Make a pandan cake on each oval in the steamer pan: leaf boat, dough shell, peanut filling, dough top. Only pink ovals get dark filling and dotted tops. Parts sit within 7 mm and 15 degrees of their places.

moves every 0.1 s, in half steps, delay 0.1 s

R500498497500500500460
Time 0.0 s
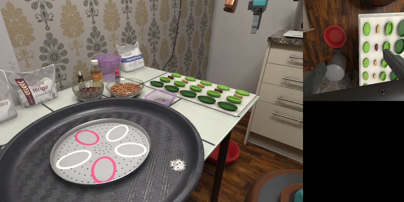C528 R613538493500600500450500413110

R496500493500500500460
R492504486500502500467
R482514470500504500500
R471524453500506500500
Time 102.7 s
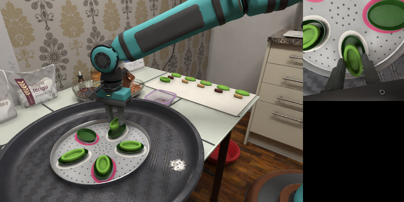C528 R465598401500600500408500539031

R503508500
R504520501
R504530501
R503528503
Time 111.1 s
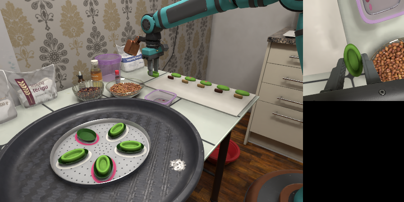C528 R495587488500600501438501422032

R433498383
R433496383
R433496383
R433496386
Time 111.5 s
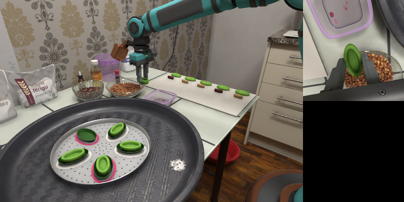C528 R483587467500600501437501422032

R433498386499502501500
R433498386
R435496385
R435496385
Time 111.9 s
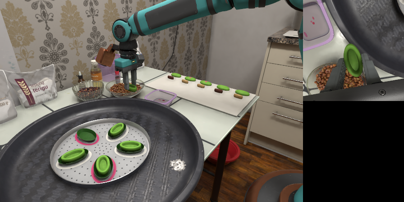C528 R471587447500600501436501423032

R435496385
R435498385500502500500
R433498386
R433500386
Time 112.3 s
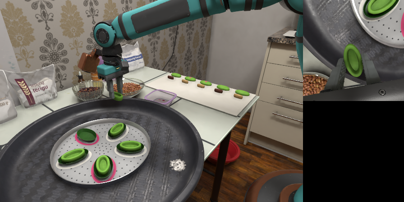C528 R459587427500600501436501423032

R435504388
R436512389499502501500
R440522393
R450536412
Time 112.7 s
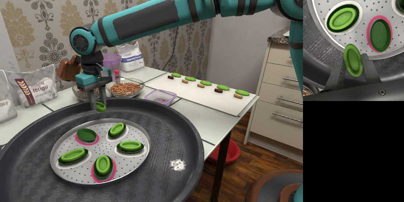C528 R447589407500600501435501424032

R462544433
R479544462
R492532483
R500518494
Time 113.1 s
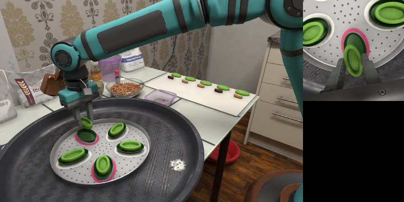C528 R440596395500600501435501424032

R503506500
hold
hold
hold
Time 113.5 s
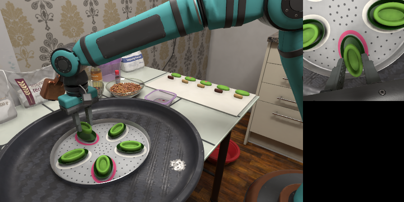C528 R440598395500600501435501424031

hold
R503496503
hold
R503496503
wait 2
R503508500497500500500
R503520500497502500500
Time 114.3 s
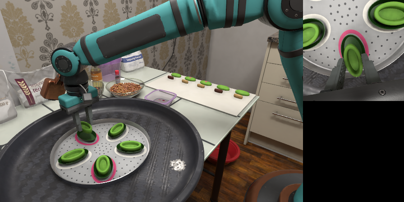C528 R440598396500600501435501424032

R501530501
R501528501
R503520500
R503512500
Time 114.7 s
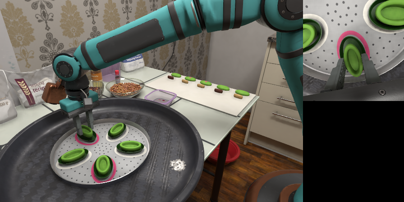C528 R440603396500600500434500425032

R503504500
R501500501500500500518
hold
hold
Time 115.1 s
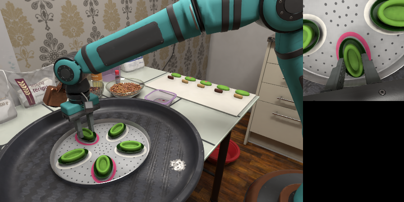C528 R440605396500600500434500425043

hold
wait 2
R503486500
R503472500
R511446503500498500500
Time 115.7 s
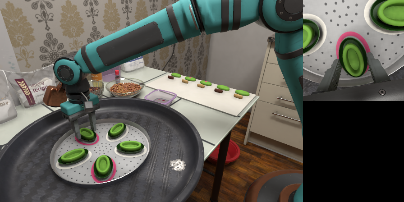C528 R440604396500600500434500425050

R524430510500494500500
R556426526500486500500
R586438539499478501500
R611458551500470500500
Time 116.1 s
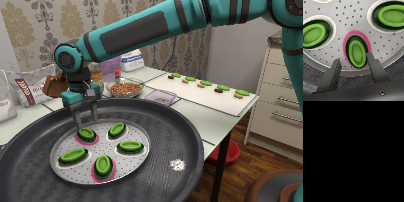C528 R446593398500600500438500421050

R620474554500466500504
R622488556500466500500
R622494556500466500500
R622496556500468500500
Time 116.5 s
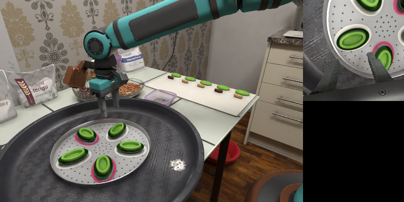C528 R466589407500600499455499411054

R622498556500466500500
R622498556500468500500
R622498556501466499500
R622496556501466499500
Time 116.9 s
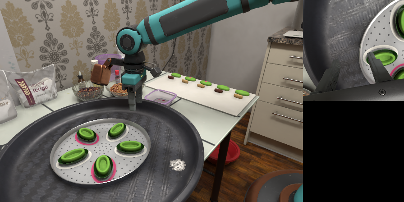C528 R488589417499600499475499403054

R624496555501466499500
R624496555500468500500
R623498554500468500500
R621498555501466499500
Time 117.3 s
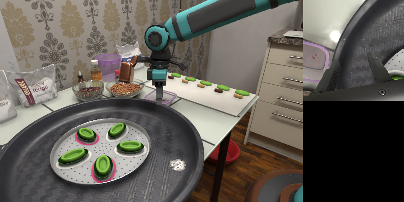C528 R510589427499600499495499400054

R622498556501466499500
R622498556501466499500
R622498556500468500500
R621498555501468499500
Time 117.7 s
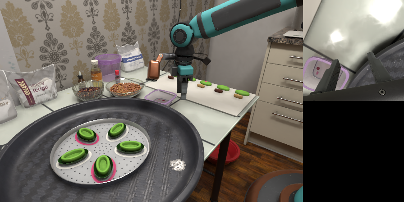C528 R531589437499600499516500401054

R621498555501468499500
R621498555501466499500
R622496556501466499500
R622496556501466499500
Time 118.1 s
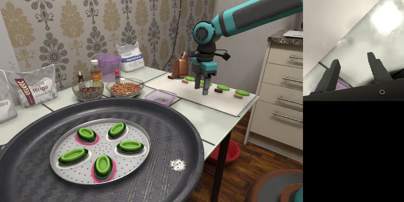C528 R552589446499600499536500407054

R622496556501468499500
R622498556500468497500
R622498556501468499500
R620504556501466499500
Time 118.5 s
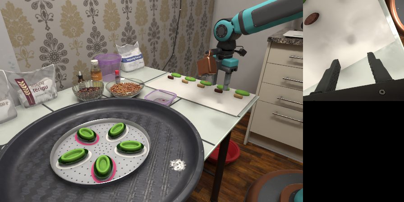C528 R574589456499600499555500416054

R615514552501468499500
R596530543500474497500
R572542533500482497500
R542542520501488499500
